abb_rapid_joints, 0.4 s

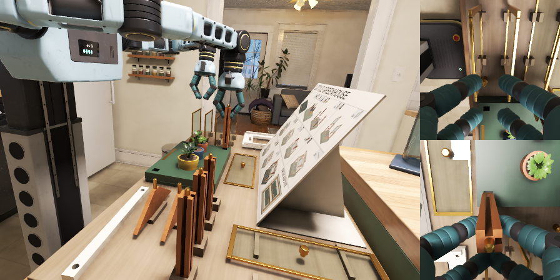R joints 91 -21 -97 38 -84 88 59, 496 131 158, -1 -2 -100, -100 0 1, 10, tips 18 -14 129, 19 12 129, -19 5 127, -19 -5 127. L joints 93 84 -90 128 -80 86 44, 367 278 193, 0 -18 -98, 100 0 0, 14, tips 19 15 131, 19 -15 131, -19 -15 131, -19 15 131. Torso joints 724. Base. Camera 591 -596 295, -19 93 -30, 97 22 7
T_ROB_R: MoveAbsJ [91.5,-20.9,-96.8,38.5,-83.7,87.8,58.9], vmax, fine, tool0;
T_ROB_R: g_MoveTo 9.7;
T_ROB_R: Set_thumb [18.1,-13.6,129.0];
T_ROB_R: Set_index [18.6,12.4,129.4];
T_ROB_R: Set_middle [-18.6,4.9,127.3];
T_ROB_R: Set_ring [-18.6,-5.1,127.3];
T_ROB_L: MoveAbsJ [93.4,84.0,-89.7,128.0,-80.1,85.7,43.7], vmax, fine, tool0;
T_ROB_L: g_MoveTo 14.1;
T_ROB_L: Set_thumb [18.6,15.3,131.5];
T_ROB_L: Set_index [18.6,-15.0,131.2];
T_ROB_L: Set_middle [-18.6,-15.0,131.2];
T_ROB_L: Set_ring [-18.6,15.5,131.0];
Set_torso [723.9];
Set_base [0.0,0.0,0.0];

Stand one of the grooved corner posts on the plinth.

T_ROB_R: MoveAbsJ [90.5,-20.5,-97.4,39.4,-84.3,86.5,59.1], vmax, fine, tool0;
T_ROB_R: g_MoveTo 0.0;
T_ROB_R: Set_thumb [18.2,5.6,119.9];
T_ROB_R: Set_index [18.6,-17.7,111.4];
T_ROB_R: Set_middle [-18.6,-18.1,112.3];
T_ROB_R: Set_ring [-18.6,18.0,112.3];
T_ROB_L: g_MoveTo 14.6;
T_ROB_L: Set_thumb [18.6,15.4,131.6];
T_ROB_L: Set_index [18.6,-15.2,131.3];
T_ROB_L: Set_middle [-18.6,-15.2,131.3];
T_ROB_L: Set_ring [-18.6,15.9,131.3];
Set_base [0.1,0.1,0.0];
